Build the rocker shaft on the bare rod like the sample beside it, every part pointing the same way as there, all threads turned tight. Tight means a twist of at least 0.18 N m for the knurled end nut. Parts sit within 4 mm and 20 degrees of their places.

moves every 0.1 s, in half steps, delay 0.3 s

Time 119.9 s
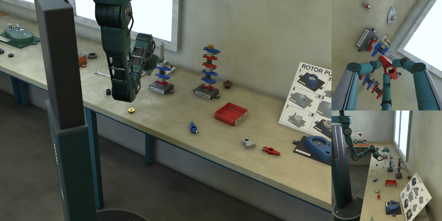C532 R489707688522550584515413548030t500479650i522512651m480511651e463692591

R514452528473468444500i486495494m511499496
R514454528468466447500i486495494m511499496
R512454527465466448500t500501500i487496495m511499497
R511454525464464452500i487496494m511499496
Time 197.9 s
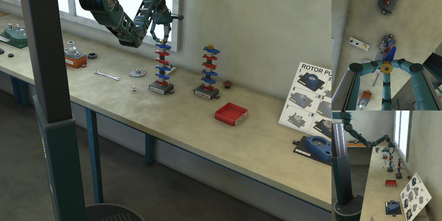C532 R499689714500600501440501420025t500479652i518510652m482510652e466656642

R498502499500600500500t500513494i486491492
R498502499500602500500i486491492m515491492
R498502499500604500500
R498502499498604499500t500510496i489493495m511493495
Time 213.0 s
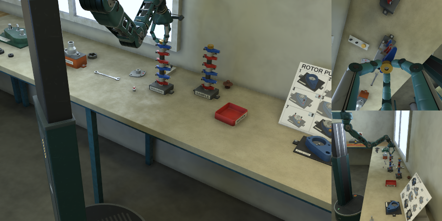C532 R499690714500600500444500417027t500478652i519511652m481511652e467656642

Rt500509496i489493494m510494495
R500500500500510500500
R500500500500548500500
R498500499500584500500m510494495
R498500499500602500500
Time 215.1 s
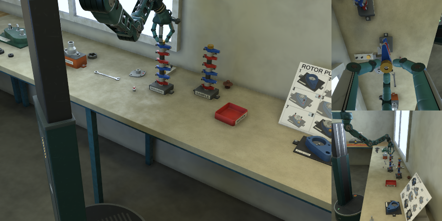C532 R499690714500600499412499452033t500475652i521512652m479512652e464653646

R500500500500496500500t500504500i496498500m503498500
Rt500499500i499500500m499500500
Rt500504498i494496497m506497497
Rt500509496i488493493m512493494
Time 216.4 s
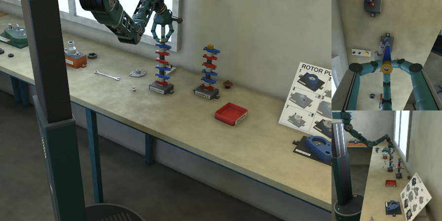C532 R499690714499600500412499453025t500479652i517510652m482510651e464653646

R500498500500588500500t500499500i501500500m499500500
R500498500500552500500t500498500i501501500m499501500
R500500500500488500500t500498500i502501500m498501500
R500500500500436500500t500498500i502501500m498501500
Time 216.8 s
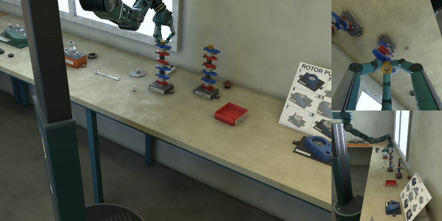C532 R499690714500600500403500525025t500479652i517510652m482510651e464641655

R499500497500410500500t500496500i504503500m496502500
R501500498500400500500t500499500i501501500m499500500
R501500498500396500500
R503500499501394498500
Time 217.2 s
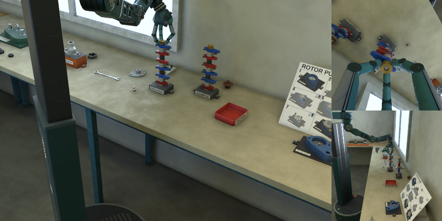C532 R499690714500600500403500526030t500476652i520511652m480512652e464640655

R503500499501394498500
R501500498500400500500
R502500501502434501500m500500501
R502500501502472501500
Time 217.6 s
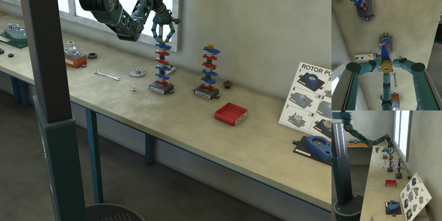C532 R499690714500600500412500453033t500475652i521512652m479512652e464653646

hold
hold
Rt500501501i499499501m502499500
Rt500504501i496498501m505497500
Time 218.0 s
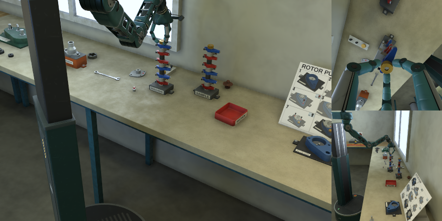C532 R499690714500600500444500417033t500475652i521512652m479512652e467657642

Rt500504500i496498500
Rt500506500i495497500m505497500
Rt500503499i496497498m504498498
Rt500508496i489494494m511494494
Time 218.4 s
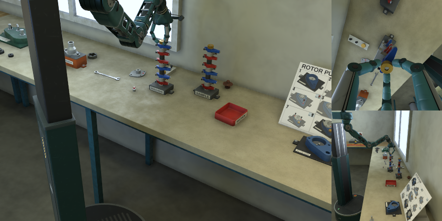C532 R499690714500600500444500417030t500477653i520512653m480511653e467657642

Rt500513494i483491491m517490491
Rt500512494i485491492m515491492
R500498500500506500500t500509496i488493494m512493494
R500500500500538500500
R498500499500578500500
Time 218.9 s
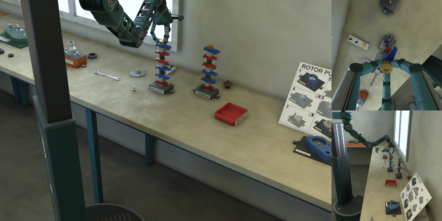C532 R499690714500600500444500417025t500479652i518510653m482510653e467657642

R498500499500600500500
R500500500498606499500t500510496
R500498500498606499500t500512495i486492493m514492492
R500498500500604500500t500510496i488493494m512493494
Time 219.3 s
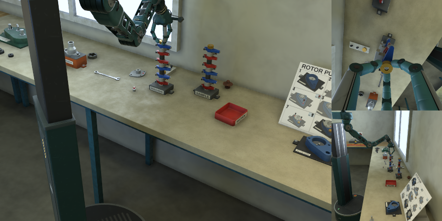C532 R499690714500600500424500436025t500479652i518510652m482510653e465655644

R500498500500598500500t500504499i495497498m505497498
R500498500500588500500t500499500i501500500m499500500
R500498500500558500500t500499500m499501500
R501500498500494500500t500498500i501501500m499501500
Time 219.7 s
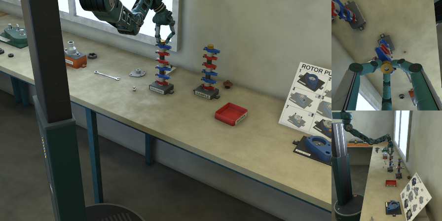C532 R499690714500600500400500506025t500479652i518510652m482510652e464645653

R500500500500440500500t500498500i502501500m498501500
R499502497500412500500t500495500i505503500m495503500
R499500497500400500500t500500499i501501500m499501500
R501500498500394500500t500501500m499500500
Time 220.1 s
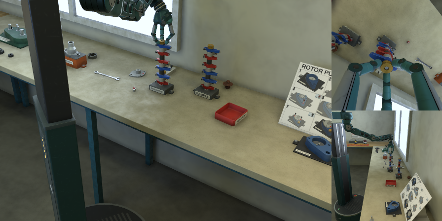C532 R499690714500600500409499541029t500477653i520511653m481511653e465635658

R503500499501394498500
R503500499503396499500
R501500498500398500500t500502500i498499500m502499500
R502500501500430500500t500506500i495497500m505497500
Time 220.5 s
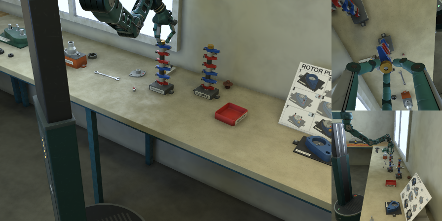C532 R498690714499600500404499473034t500475652i522513653m478513653e464650649

R502500501502470501500
Rt500503500i495497500m505497500
R498502499500500500500t500503498i496498498m504498498
Rt500508496i490494495m510494495
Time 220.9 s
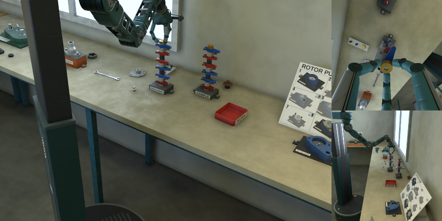C532 R499690714500600500442500419029t500478653i520511653m480512653e466656642

Rt500513494i484491491m516491491
Rt500515493i483490490m517490490
R500500500500502500500t500514494m516491491
R498500499500534500500
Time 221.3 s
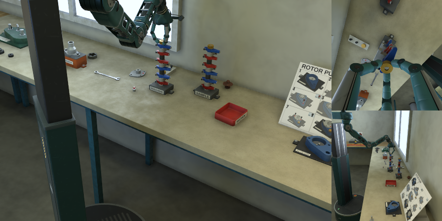C532 R499690714500600500444501417025t500479653i518510653m482510653e467657642

R498500499499576502500
R498500499499600502500
R498500499498606499500
R498500499498606499500
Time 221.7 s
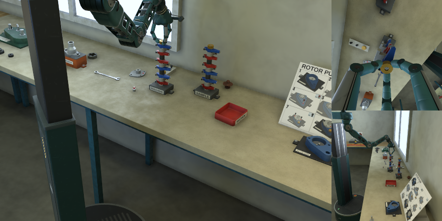C532 R499690714500600500431500428024t500480652i517510652m483510652e466656642

R498498499498606499500t500512495i486492493m514492493
R500498500500598500500t500505498i494496497m506497497
R500498500500588500500t500499500i501500500m499500500
R500498500498564499500
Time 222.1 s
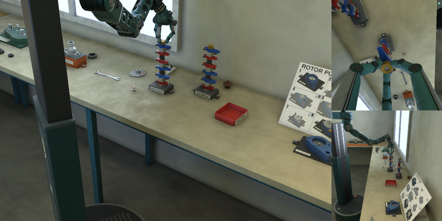C532 R499690714499600500400499495024t500480652i517510652m483510652e464649650

R500500500498502499500t500498500i501501500m499501500
R500500500500444500500t500498500i501501500m498501500
R499500497500414500500t500496500i504502500m496502500
R499498497500402500500t500499500i501501500m499500500
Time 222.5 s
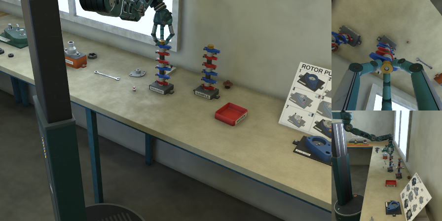C532 R499690714500600500411500546027t500478653i519511653m481511653e465634659

R501500498500396500500t500499500i501501500m499500500
R503502499500394500500
R503500499502394501500
R503500499502396501500t500502500i498499500m501499500
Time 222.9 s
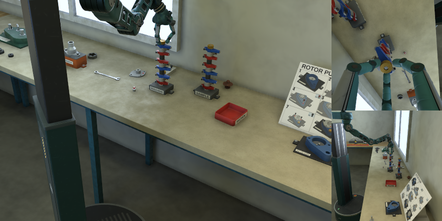C532 R498690714500600500401499484033t500475653i521512653m479512653e464647651

R503500499501426498500t500506500i495497500m505497500
R500500500501466498500
Rt500506500i495497500m505497500
Rt500504498i495497498m505497498
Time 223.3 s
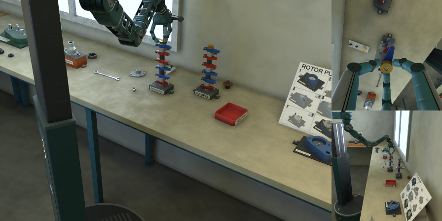C532 R499690714500600500438500422031t500476653i521512653m479512653e466656643

Rt500508496i489494494m510494495
R500502500500502500500t500510495i487492492m512493493
R500500500499532502500
R499500497499572502500i488493494
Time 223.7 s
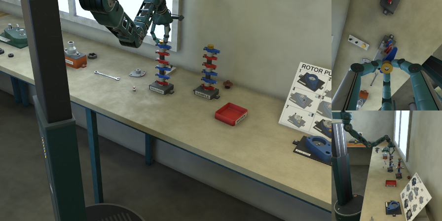C532 R499690714501600500444500417026t500479653i518511654m482511653e467657642

R498500499500598500500
R498500499500606500500t500511495i487492493m513493493
R498498499500606500500t500512494i485491492m514492492
R498498499498606499500t500511495i486492493m514492493
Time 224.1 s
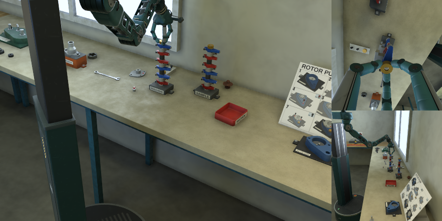C532 R499690714499600500420499440024t500479653i517510652m482510652e465655644

R500498500498600499500t500505498i493496497m506496497
R500498500498590499500t500499500i501500500m500500501
R500498500500568500500t500499500m499501500
R500498500500508500500t500498500i501501500m498501500
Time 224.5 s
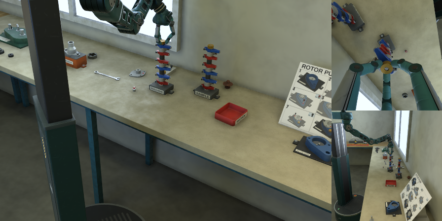C532 R499691714499600500401499512024t500480652i517510652m482510652e464646652

R500500500500448500500t500498500i502501500m498501499
R499502497500414500500t500496500i503502500m497502500
R499500497500402500500t500498500i502501500m498501500
R501500498500396500500
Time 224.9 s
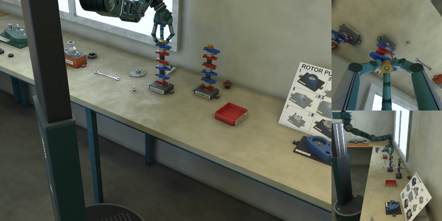C532 R499690714500600500407499538029t500477653i519511653m481511653e465635658

R503500499501394498500t500501500
R503500499501394498500
R501500498500396500500i499499500
R501500498500422500500t500505500i495497500m504498500
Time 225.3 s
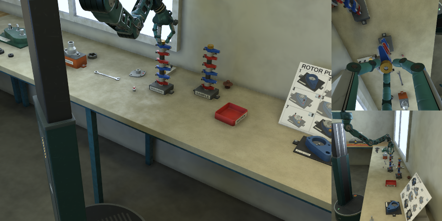C532 R498690714499600500405499467034t500475653i522512653m478512652e464650649

R502500501502462501500t500505500
Rt500505500i495497500m504497500
Rt500502499i497498498m502499499
Rt500506497i491495495m508496496
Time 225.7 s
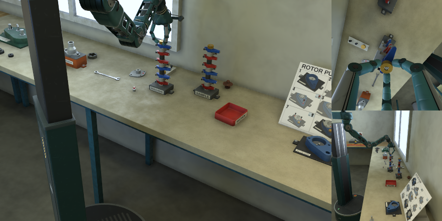C532 R499690714500600500443500418029t500477653i519511653m480512653e466656642

Rt500511495i485491492m514492493
Rt500514493i482490490m516491491
Rt500513494
R498498499500528500500i483490491
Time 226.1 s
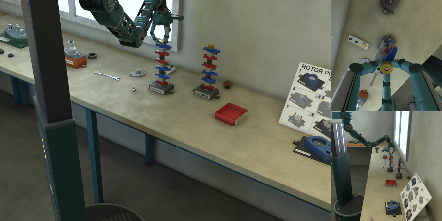C532 R499690714500600500444500417026t500479653i518510653m482511652e467657642

R498498499500568500500
R498498499500596500500
R498498499498604499500
R500498500498606499500
R500498500500606500500i484491492m515492493
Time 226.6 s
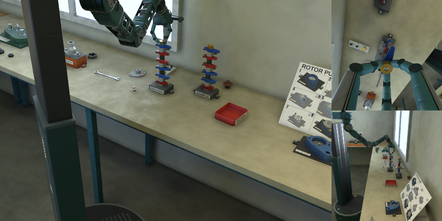C532 R499691714500600500427500432025t500479652i517510652m482510652e465656643

R500498500500602500500t500506498i492495497m507496497
R500498500498590499500t500499500i499500500m500500501
R500498500498572499500i501500500m499500500
R500498500500514500500t500498500i501501500m499501500
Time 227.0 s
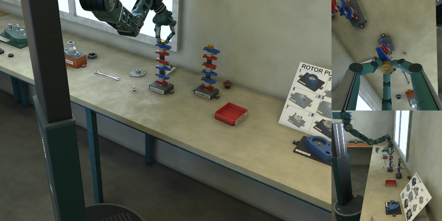C532 R499691714499600500400499501025t500479652i517510652m482510652e464646652

R500500500500454500500i502501499m498501499
R499502497500418500500t500497499i502501499m497502499
R501500498500402500500t500495500i506503499m496502500
R501500498500396500500t500499500i502501500m500500501
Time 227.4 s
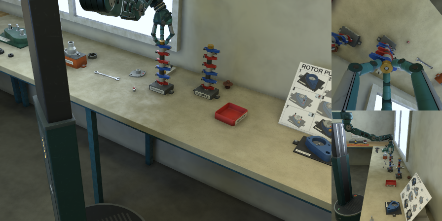C532 R499690714500600500410500543029t500477653i519511653m481511652e465634658

R501500498500396500500t500501500
R503502499502396501500m501499500
R503500499502394501500t500501500i499499500
R503500499503416499500
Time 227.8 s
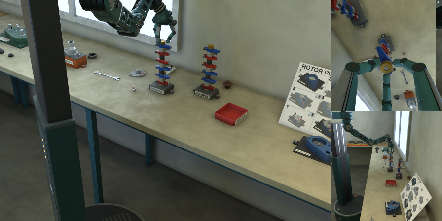C532 R499690714499600500402499478037t500473652i523513652m478513652e464649649

R502500501501458498500
R500500500
hold
R498500499
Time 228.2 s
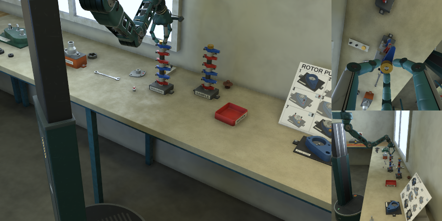C532 R499690714500600500440500420033t500475652i522513652m479512652e466656642

Rt500504500i496498500m504498500
hold
Rt500504500i496498500m504498500
Rt500499500i496498500m504498500
